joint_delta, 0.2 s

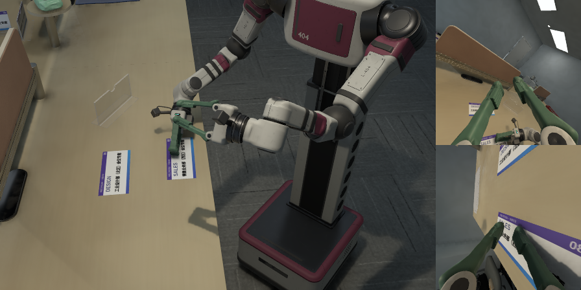R joints -13 26 98 73 -37 -147, 418 -299 26, 77 44 -47, -41 -24 -88, 19. L joints 50 0 80 77 -62 -172, 604 -75 391, 28 -96 3, -54 -13 83, 20. Torso joints 783. Camera 1233 528 1043, -59 -47 -65, -62 78 0

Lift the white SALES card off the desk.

R443518535533511479502 L502500498499500500500
